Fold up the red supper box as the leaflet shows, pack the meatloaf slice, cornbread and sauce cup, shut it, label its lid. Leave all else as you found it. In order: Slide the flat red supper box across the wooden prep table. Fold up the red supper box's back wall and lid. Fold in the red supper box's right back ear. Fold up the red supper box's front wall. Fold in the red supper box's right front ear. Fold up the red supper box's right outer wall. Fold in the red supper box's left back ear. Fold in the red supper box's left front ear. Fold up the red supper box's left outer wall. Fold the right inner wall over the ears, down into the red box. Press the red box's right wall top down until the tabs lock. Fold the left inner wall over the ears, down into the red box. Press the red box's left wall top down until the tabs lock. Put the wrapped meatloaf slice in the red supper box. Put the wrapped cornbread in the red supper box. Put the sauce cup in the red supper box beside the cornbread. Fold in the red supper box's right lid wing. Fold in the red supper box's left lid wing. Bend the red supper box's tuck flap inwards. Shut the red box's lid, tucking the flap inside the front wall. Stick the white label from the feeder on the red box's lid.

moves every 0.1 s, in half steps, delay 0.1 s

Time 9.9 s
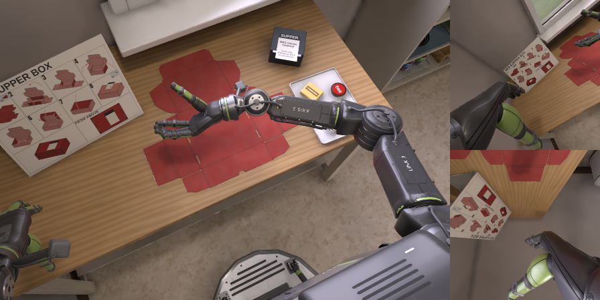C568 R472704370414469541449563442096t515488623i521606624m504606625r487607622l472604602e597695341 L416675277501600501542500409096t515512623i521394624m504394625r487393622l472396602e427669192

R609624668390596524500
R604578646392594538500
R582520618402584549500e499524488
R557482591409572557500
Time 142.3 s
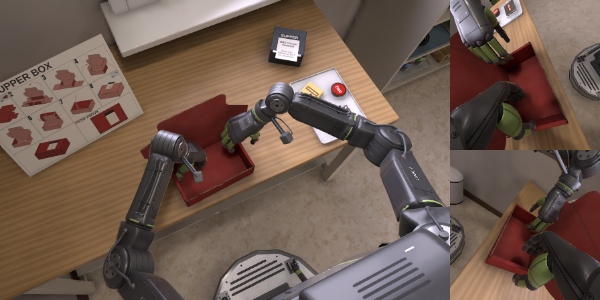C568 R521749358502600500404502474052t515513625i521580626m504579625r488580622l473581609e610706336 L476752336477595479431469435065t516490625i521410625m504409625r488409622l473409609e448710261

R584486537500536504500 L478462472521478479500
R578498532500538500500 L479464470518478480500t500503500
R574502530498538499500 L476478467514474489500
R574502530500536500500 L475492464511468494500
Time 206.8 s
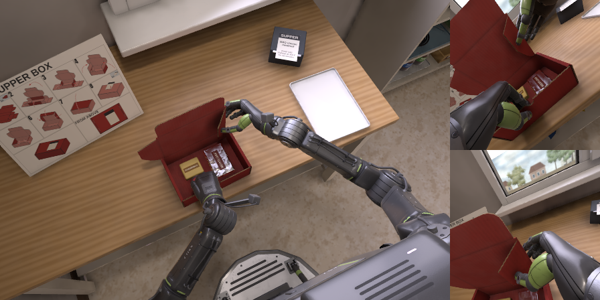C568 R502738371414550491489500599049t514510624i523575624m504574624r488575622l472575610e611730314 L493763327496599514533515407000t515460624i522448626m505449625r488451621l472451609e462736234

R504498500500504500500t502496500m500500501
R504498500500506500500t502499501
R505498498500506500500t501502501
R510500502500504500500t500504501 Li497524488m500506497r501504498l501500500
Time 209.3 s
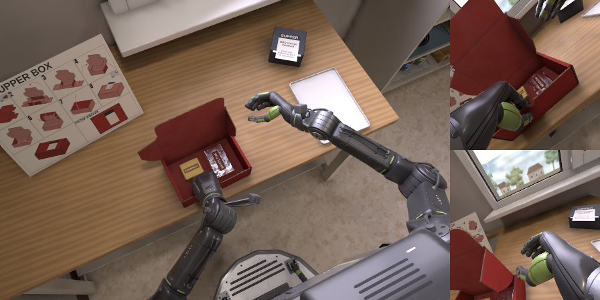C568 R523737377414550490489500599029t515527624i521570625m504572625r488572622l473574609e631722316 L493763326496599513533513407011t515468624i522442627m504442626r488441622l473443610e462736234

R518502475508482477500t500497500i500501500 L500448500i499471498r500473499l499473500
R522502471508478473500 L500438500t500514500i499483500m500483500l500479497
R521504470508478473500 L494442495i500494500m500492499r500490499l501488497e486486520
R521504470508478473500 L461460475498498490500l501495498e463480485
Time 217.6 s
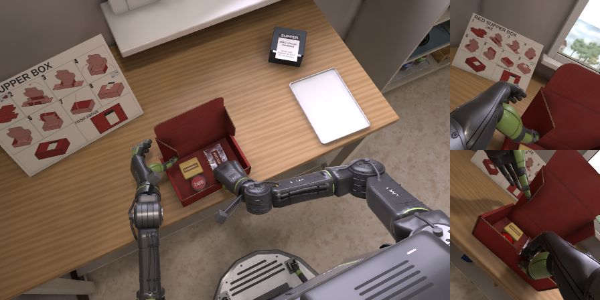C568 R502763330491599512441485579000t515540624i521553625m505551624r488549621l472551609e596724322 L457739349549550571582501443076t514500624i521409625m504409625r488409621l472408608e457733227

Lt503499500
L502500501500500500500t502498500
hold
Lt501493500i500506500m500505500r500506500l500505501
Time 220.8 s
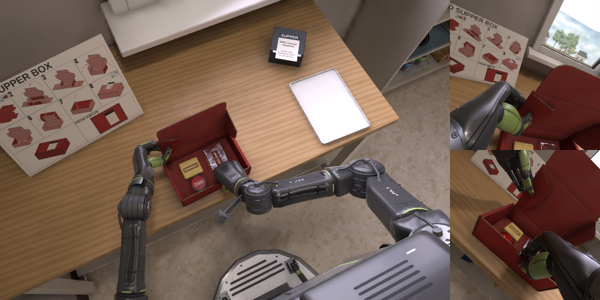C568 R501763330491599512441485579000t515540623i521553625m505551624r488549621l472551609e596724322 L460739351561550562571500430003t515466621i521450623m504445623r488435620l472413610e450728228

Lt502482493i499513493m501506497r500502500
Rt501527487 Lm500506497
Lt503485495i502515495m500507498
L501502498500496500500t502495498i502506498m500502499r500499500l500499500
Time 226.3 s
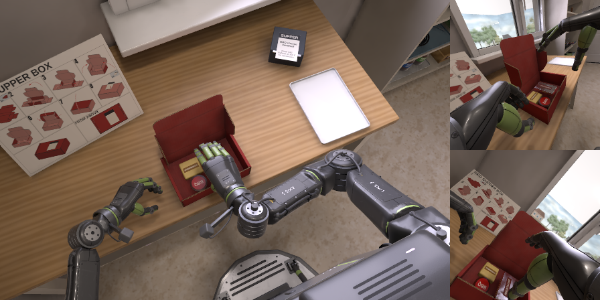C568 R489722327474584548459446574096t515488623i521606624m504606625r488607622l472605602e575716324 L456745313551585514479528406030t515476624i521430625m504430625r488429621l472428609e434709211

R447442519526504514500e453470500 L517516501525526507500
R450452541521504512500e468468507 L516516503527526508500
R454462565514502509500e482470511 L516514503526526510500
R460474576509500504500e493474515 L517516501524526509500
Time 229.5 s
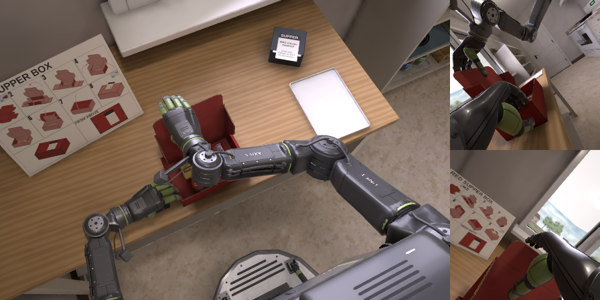C568 R466716359479588542459453578096t515488623i521606624m504606625r488607622l472605602e562699329 L464760316551580533433561458031t515476624i521429626m504430625r488429621l472428609e446725224

R486534529469500486500e480448510
R495530515478500490500e483460508
R500522500485500493500e496476505 Li500510498
R508516488491500496500e504486506
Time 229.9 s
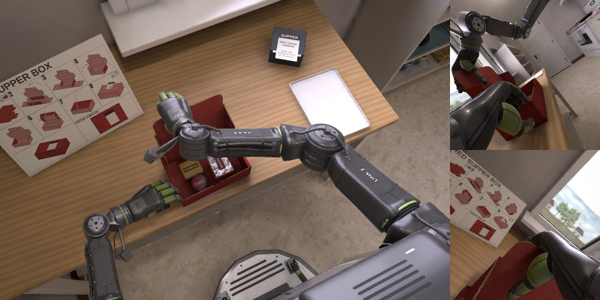C568 R465723362487596525455472585096t515488623i521606624m504606625r488607622l472605602e559691330 L464760316551580533433561457031t515476624i521429625m504430625r488429621l472428609e446725224

R511514481e512494508
R515514478502500501500
R515516478505500504500 Li499511498
R515520476510500507500
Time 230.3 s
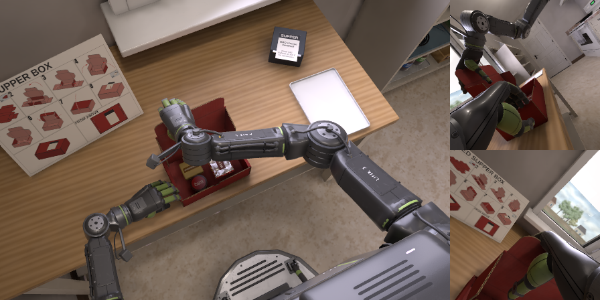C568 R467725357486595527455469584096t515488623i521606624m504606625r488607622l472605602e562691332 L464760316551580533433561457031t515476624i521429625m504430625r488429621l472428609e446725224

R515530478516500508500
R512542484520502509500
R510554489519502511500 Li500511498
R508566493518500513500
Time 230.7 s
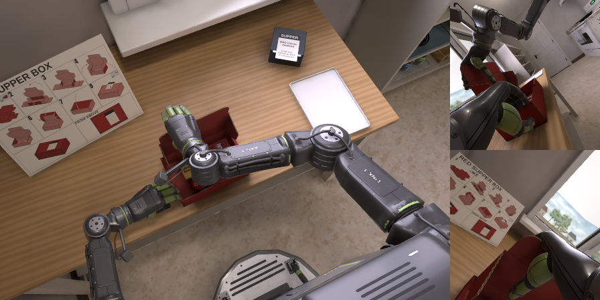C568 R469726354480589541458455579096t515488623i521606624m504606625r488607622l471604602e564695331 L464759315551580533433560457031t515476624i520430625m504431625r488429621l472428609e446725224

R505572498513500510500 L500516500496502503500m500499501
R502568505 Li501510498
hold
Ri500498501
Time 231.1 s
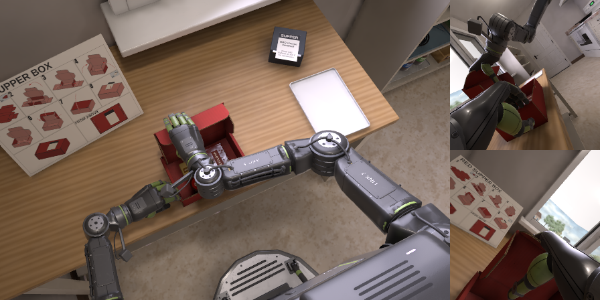C568 R469733353476586546460449576096t515488623i521608623m504606625r488607622l471605602e566700330 L464759316551579532433561458031t515476624i521430626m504429626r488429621l472428609e446725224

Ri500497501
Ri500496501 Lm500501500
hold
Ri500497501
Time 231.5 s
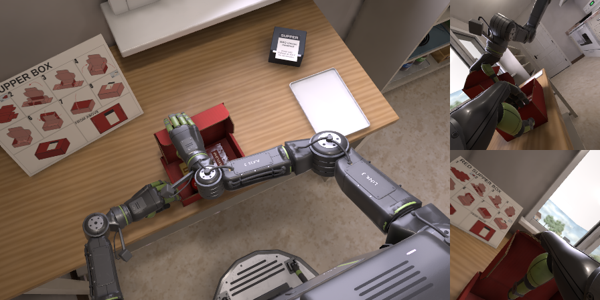C568 R469734353476586546460448576096t515488623i521606624m504606625r488607622l472605602e566701330 L464759316551579533433561458031t515476624i521430626m504430626r488429621l472428609e446725225

hold
R501502503498500499500
R501482507491500496500
R499460511484498492500
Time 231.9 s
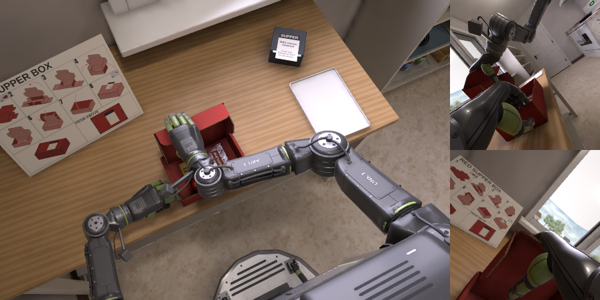C568 R469731354478588542459453578096t515488623i521604625m504606625r488607622l472605602e565700330 L464759316551579533433561458031t515476624i521430626m504430626r488429621l472428609e446725225

R498448510480500491500i500501500 Li500511497m501501499
R500454504478500490500
R507472490475500488500e492470507
R512490479470500484500i500501500 Lm500501500
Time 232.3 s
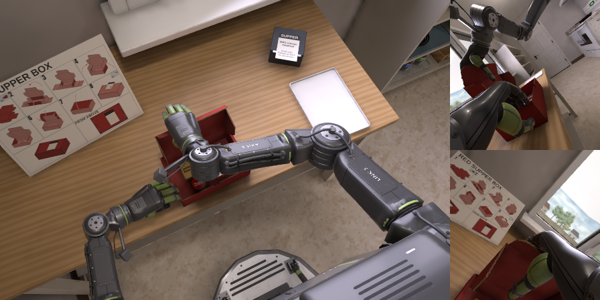C568 R470723353487596525456471585096t515488623i521605624m504606625r488607622l472605602e564693332 L464759316551579532433561458031t515476624i522430625m505430625r488429621l472428609e446725225

R512496475468498483500
R514498475467498485500e488482501 Li499511498
R514498474468500483500e491468505 Lm499501500
R515500472470500484500e492458507
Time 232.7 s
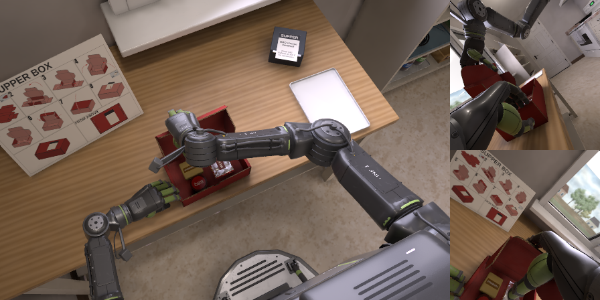C568 R473723347498600504453495588096t515488623i521605625m504606625r488607622l472605602e561688333 L464759316551579532433561458031t515476624i521430625m504430625r488429621l472428609e446725225

R517502468478500490500e500468509
R521506465485500493500
R521506464488500492500
R521510464488500492500
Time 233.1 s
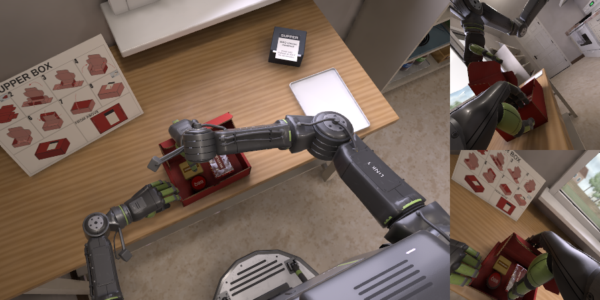C568 R477724339505599491453510588096t515488623i521605624m504606625r488607622l472605602e562684334 L464759316551579532433561458031t515476624i521430625m504430625r488429621l472428609e446725225

R521516465485500493500 Lm500501501
R519522469482500492500
R515528472485500491500
R513528477488500492500
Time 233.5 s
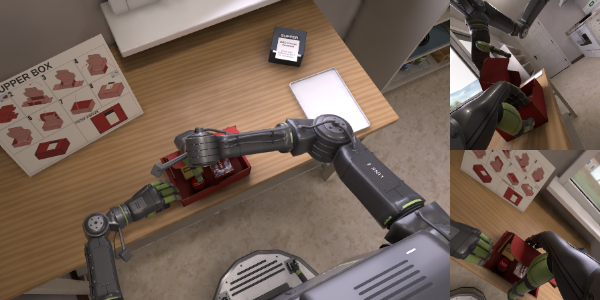C568 R481728332510598480454522586096t515488623i521606624m504607625r488607622l472605602e562688333 L464759316551579533433561458031t515476624i521430625m504430625r488429621l472428609e446725224

R508518488493500497500m501499501
hold
hold
R500514500504500502500
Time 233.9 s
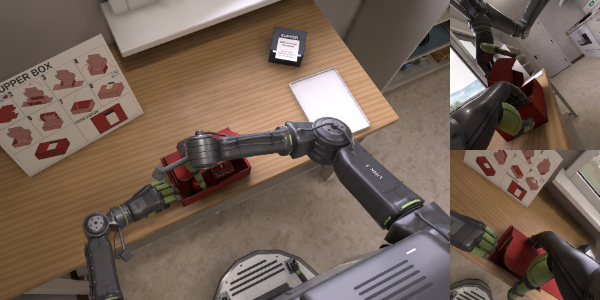C568 R482730330512597478455525585096t515488623i521606624m504607625r488607622l472605602e563689333 L464759316551579533433561458031t515476624i521430625m504430625r488429621l472428609e446725224

R501526498509500504500
R503530499513500506500i501501500
R503530499513500506500
R502530501515500509500m500498500e514514502 Lm501500500
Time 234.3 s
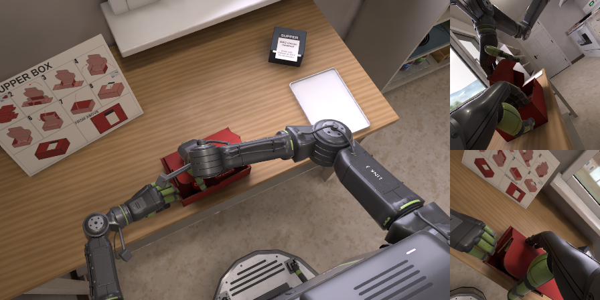C568 R482735330508599486454516587096t515485622i521607624m505608625r488607622l472605602e564692333 L464759316551579533433561458031t515476624i521430625m504430625r488429621l472428609e446725224

R501532503519500511500t500503501e514514502
R500534504519500511500m499497501e511514501
R500534504518500508500t500506502i500498501e508518497
R498534508516502508500i499497501m499496501e504518495
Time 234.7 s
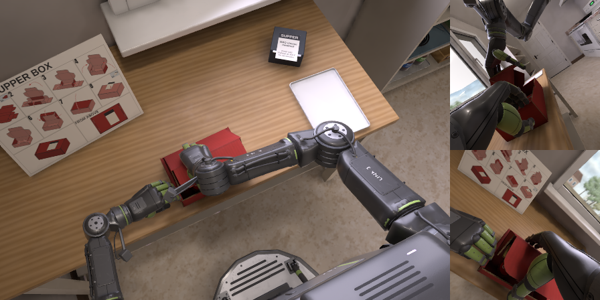C568 R481741331499600502453498588096t515484622i522608623m504609625r488607622l472605602e567695333 L464759316551579533433561458031t515476624i521430625m505430625r488429621l472428609e446725224

R497532512513502506500t500507502
R495532515509500504500t500507502i499496501m500495501 Lm499500500
R495532515505500503500t500507502
R498522510502500501500t500507502i500497501m501495501
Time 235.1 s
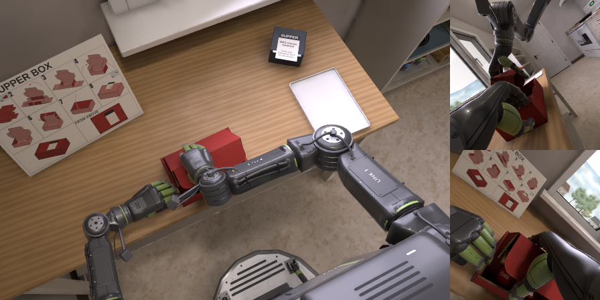C568 R480746334494599511453488588096t515487622i521606624m503607625r488607622l472605602e567698332 L464759316551579533433561458031t515476624i521430625m504430625r488429621l472428609e446725224

hold
Rm501496501
hold
hold
Ri501498501 Li499510497
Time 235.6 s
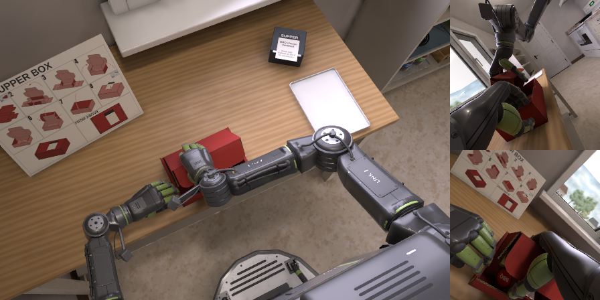C568 R480746334494599512453487587096t515489623i521606624m504607625r488607622l472605602e567698332 L464759316551579532433561458031t515476624i521430625m504430625r488429621l472428609e446725225

Rt500505502
Rt500506502
Rt500506501i501497501
Li500510498m501501500
Rm500495502
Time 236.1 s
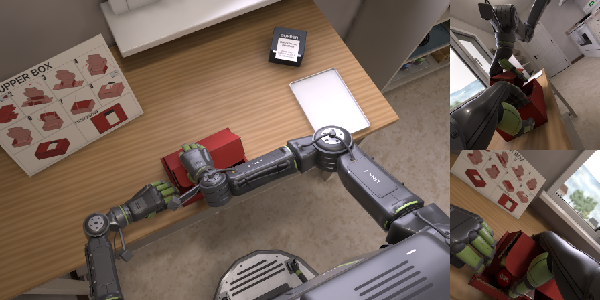C568 R480746334494599512453487587096t515491624i521607624m504607625r488607622l472605602e567698332 L464759316551580532433561458031t515476624i520430625m503430625r488429621l472428609e446725224

Ri500496502
Rt500502500
Rt500501500i500495502m500494501 Lm500501501
Rt500501500
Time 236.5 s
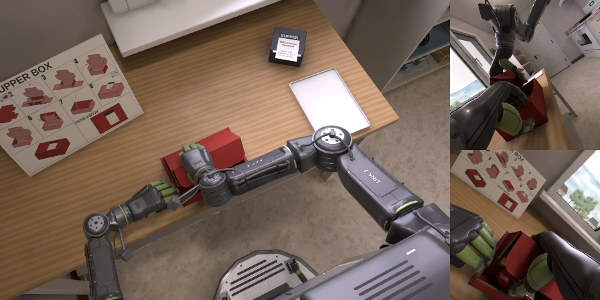C568 R480746334494599512453487587096t516492623i521606624m504607626r488607622l472605602e567698332 L464759316551579533433561458031t515476624i521430625m504430625r488429621l472428609e446725224

hold
R503508499
hold
Rt499501500
hold
Rm501494501 Li500510498
Ri500495502
Rt499501500 Lm500501500
hold
Ri499495501m500494500
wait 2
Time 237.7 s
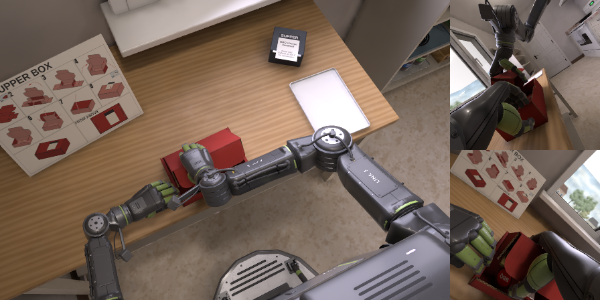C568 R480746334494599512453487587096t516490622i521605624m504606625r488607622l472605602e567698332 L464759316551579533433561458031t515476624i521430626m503430625r488429621l472428609e446725224

hold
hold
Ri500496501m500495501
hold
Li500510499m499501500
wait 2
Ri500497501 L504516497
Rm501495502 Li499511498
Ri500498500
Li499511497m501501500
Ri500499500m500495501
Li500510497
Ri500500499
hold
Ri500501499
hold
Ri501502499m501495500
hold
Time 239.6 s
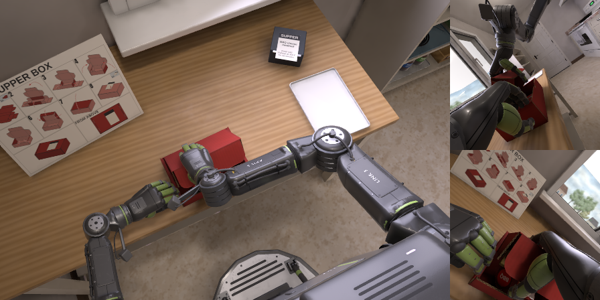C568 R480747334494599512453487587096t516490622i521606624m504607625r488607622l472605602e567698332 L464759316551579533433561458031t515476624i521430625m504430625r488429621l472428609e446725224

hold
Ri500502499m500495501
hold
Ri500503499
Ri500503498
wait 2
Lm499500500
Li500509498
Rm500494501
hold
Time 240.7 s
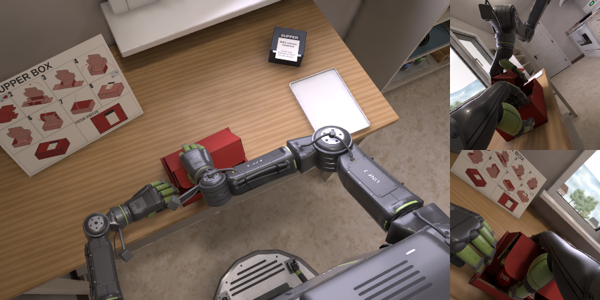C568 R480747334494599511453487587096t515489623i521607624m504607625r488607622l472605602e567698332 L464759316551579533433561458031t515476624i521430625m504430625r488429621l472428609e446725224

hold
hold
Lm501501500
hold
Rm500493502
Rt499502501
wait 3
Rm501493501 Li499510498
Ri501503498
hold
hold
Ri500503498
R502506501i500503498
Ri500503498m500492501
Ri500503498
Rt499502500i500503498 Lm500502500
Ri500503498m500492502
hold
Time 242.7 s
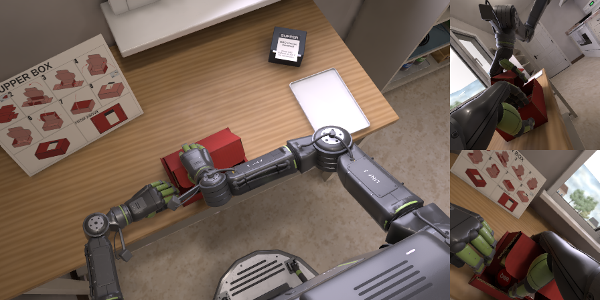C568 R480747334494599512453487587096t515491623i521608623m504607625r488607622l472605602e567698332 L464759316551579533433561458031t515476624i521430625m504430625r488429621l472428609e446725224

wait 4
Rm500491501
Li500510498
R504504502498500499500
R505498503500500500500t500502501
R511494505502500501500 Lm499502500
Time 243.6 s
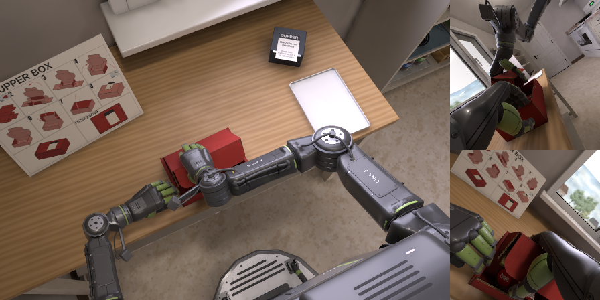C568 R480746334494599512453487587096t515490623i521607624m504606625r488607622l472605602e567698332 L464759316551579533433561458031t515476624i521430625m504430625r488429621l472428609e446725224

R518496513498500499500i500501500m500492502
R523500517493500497500t499502500i500499500
R525504523487502494500
R526508525485502493500t499503500m499493501
